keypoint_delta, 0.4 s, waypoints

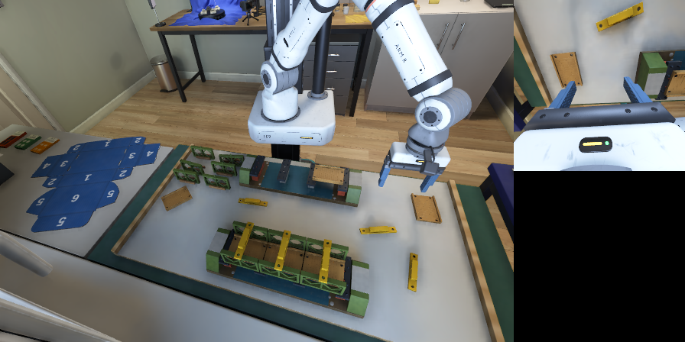R 335 510 412, 0 100 0, -96 -1 26, 90. Camera 599, -7 72 70, 100 10 0

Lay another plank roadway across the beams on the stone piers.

R567534473501499501500501498
